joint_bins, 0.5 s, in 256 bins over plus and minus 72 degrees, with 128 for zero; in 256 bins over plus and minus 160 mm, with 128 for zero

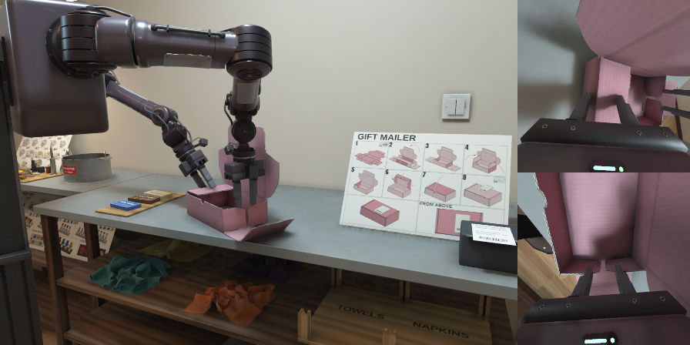R joints 87 30 -109 90 -69 -3 61, 486 -128 81, 1 0 -100, 100 0 1, 41. L joints 80 51 -110 107 -30 -12 -41, 494 97 84, 32 -45 -84, -3 -89 46, 48. Torso joints 846. Base. Camera -149 -1012 378, 60 78 -19, 79 -62 -2

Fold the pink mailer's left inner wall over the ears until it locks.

128 128 128 128 128 128 128 99 134 94 123 115 93 98 149 70 128 128 128 128
